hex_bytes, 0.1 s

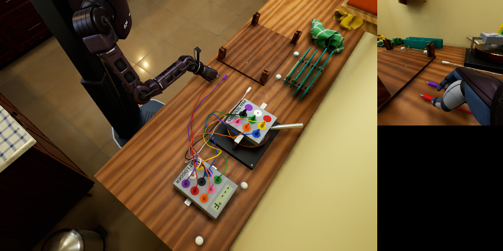R 126 902 776, 38 77 52, 81 0 -59, 8, tips 12 24 104, 13 54 105, 5 37 62, -8 34 56, -17 33 50. Base. Camera 942, -1 89 46, 100 2 0

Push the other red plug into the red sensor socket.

80C80985D800800800E5D800800800800800800800800800800800800800800800800800800
